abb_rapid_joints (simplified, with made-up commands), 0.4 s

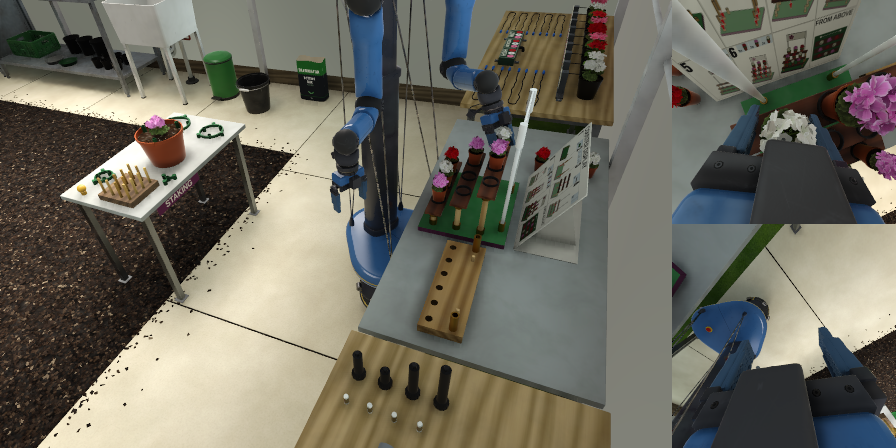R joints 52 -8 114 0 -105 -52, 266 -451 165, 0 0 -100, 0 -100 0, 94. L joints -28 -10 121 -13 -85 27, 436 81 222, 48 0 -88, 0 -100 0, 68. Torso joints 778. Base. Camera 1221 -1117 1097, -63 40 -66, 59 80 -8
T_ROB_R: MoveAbsJ [51.7,-8.5,113.6,0.0,-105.1,-51.7], v10, fine, tool0;
T_ROB_R: g_MoveTo 94.0;
T_ROB_L: MoveAbsJ [-28.3,-10.4,120.7,-13.1,-84.5,26.6], v10, fine, tool0;
T_ROB_L: g_MoveTo 67.7;
Set_torso [777.6];
Set_base [0.0,0.0,0.0];

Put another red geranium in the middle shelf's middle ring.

T_ROB_L: MoveAbsJ [-28.3,-8.8,125.2,-13.1,-90.4,25.2], v100, fine, tool0;
Set_base [0.0,-0.2,0.0];
